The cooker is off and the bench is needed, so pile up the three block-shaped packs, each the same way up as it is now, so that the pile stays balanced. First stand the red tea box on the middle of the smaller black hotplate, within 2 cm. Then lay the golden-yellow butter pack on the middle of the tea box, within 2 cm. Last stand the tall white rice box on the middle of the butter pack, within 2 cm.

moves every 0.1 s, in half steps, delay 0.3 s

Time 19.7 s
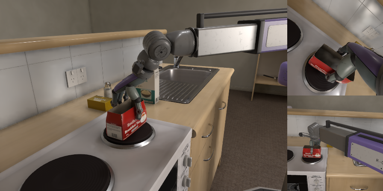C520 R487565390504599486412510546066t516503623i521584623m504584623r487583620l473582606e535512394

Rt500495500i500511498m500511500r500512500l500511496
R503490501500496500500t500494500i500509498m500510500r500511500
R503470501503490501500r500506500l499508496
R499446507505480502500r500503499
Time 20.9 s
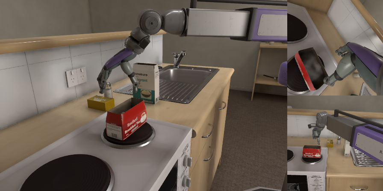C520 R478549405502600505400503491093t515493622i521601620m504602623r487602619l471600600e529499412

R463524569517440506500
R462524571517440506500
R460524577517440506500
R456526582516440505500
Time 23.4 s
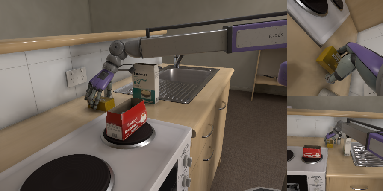C520 R455576447479595522451510413073t515504622i521592622m504591623r487586619l472592603e500522458

Rt500503500i500499500m500495500l500497501
Rt500503500i500502500m500495500l500501500
Rt500504500m500495500l500499500
Ri500499500m500499499r500499500l500496501
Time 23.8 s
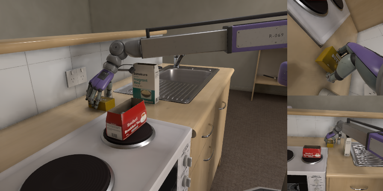C520 R455576447479595522451510413063t515508622i521586623m504585623r487586619l473587605e500522458

Rt500508499i500495500m500498499r500498500
Rt500513499i500492501m500496499l500497501
Rr500497500
Rt500513498i500493500m500492499l500498501
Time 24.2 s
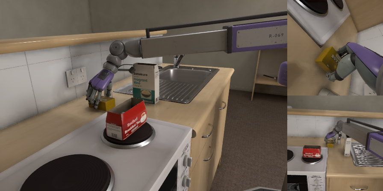C520 R455576447479595522451510413061t515509622i521588623m504583623r487585619l472584606e500522458

hold
Rr500498500
Ri499495500l500499500
hold
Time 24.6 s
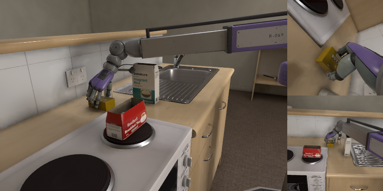C520 R455576447479595522451510413057t515511622i521584623m504583623r487583619l472582606e500522458

hold
hold
R502480499
R503458494
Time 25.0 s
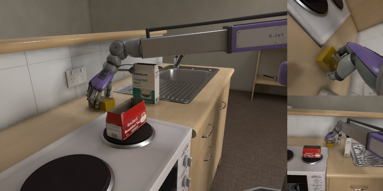C520 R455576447479595522451510413057t515512622i521584623m504583623r487583619l472580607e500522458

R510434481
R517418468
R527416453
R533422440500498500500
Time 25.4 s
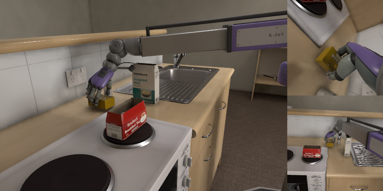C520 R455571446479595522451510413057t516512622i521585623m504583623r487583619l472580607e501516456

R541432429
R547444424
R551454419500500500500t498511498r501498500
R551462419
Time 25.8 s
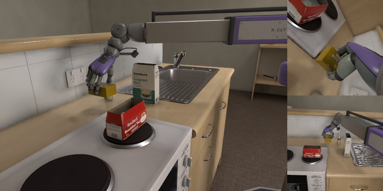C520 R460555435479595523452510413057t516512622i521585623m504583623r487583619l472580607e508502446

R552466416
R556470414
R556476414
R554480415
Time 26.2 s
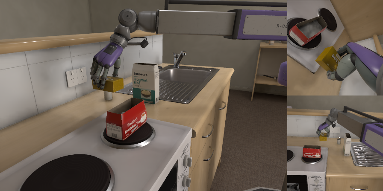C520 R471546418479595523452510413057t516512622i521585623m504583623r488583619l472580607e518495430

R551492419
R548506425
R535520448
R519526473
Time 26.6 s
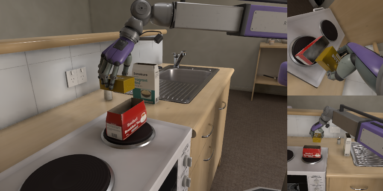C520 R482542400479595523451510413057t516512622i521585623m504583623r488583619l472580607e529492415

R509516491
R504504498
hold
hold
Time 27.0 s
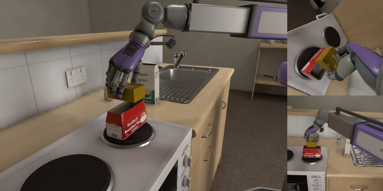C520 R488546390479595523452510413057t516512622i521585623m504583623r488583619l472580607e533497408

Rt497511498i501494500r499498500
R502500504
R502504504
R503504501
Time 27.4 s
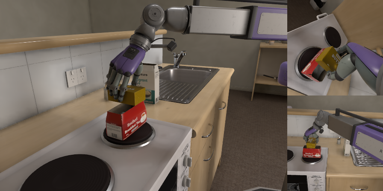C520 R488547390479595523452510413057t515512622i521584623m504583623r488583619l472580607e533497408

R503504501
R503506501
R501506502
R503506501
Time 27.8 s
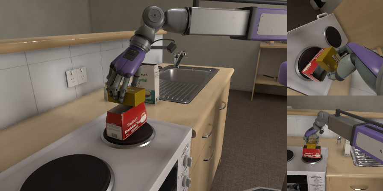C520 R488548390479595523452510413057t514512622i521584623m504583623r487583619l472580607e534498408

R503504501
R503504501
R501506502
R501506502
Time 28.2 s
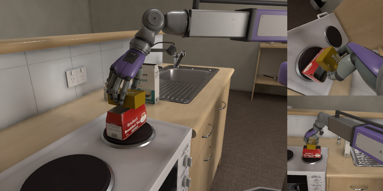C520 R488550390479595523452510413057t514512622i521584623m504583623r487583619l472580607e534500408

R502506504
R503496501t500511498
hold
R501496502
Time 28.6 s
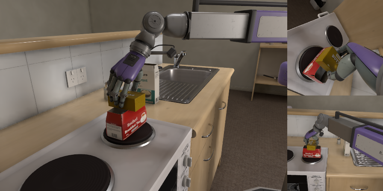C520 R488552390479595523452510413057t514512622i521584623m504583623r487583619l472580607e533501408

hold
hold
hold
R501500502t500507499i500497500m500495499r500499500
